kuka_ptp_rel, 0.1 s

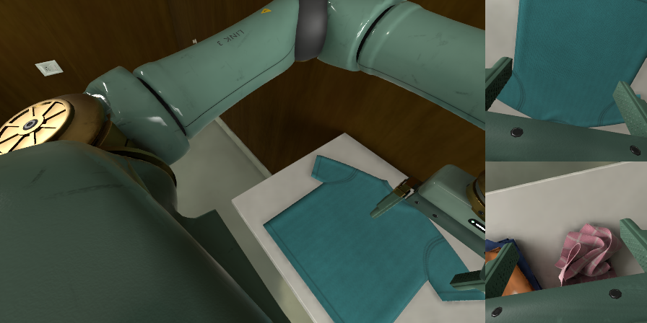R joints -3 136 -19 143 104 -38 59, 307 -362 870, 0 0 -100, 0 100 0, 110. L joints 113 10 -90 105 -114 108 -120, 412 -20 964, 0 0 -100, 0 100 0, 110. Torso joints 237. Base. Head 55 52. Camera 154 63 1264, 35 50 -79, 82 -57 0

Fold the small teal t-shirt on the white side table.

R: PTP_REL {A1 0.10, A2 -0.05, A3 -0.15, A4 0.01, A5 -0.05, A6 0.03, A7 -0.08}
L: PTP_REL {A1 0.04, A2 -0.06, A3 0.02, A4 0.04, A5 0.01, A6 0.04, A7 0.08}
SET_base({forward 2.3, left 9.4, turn_left -0.67})
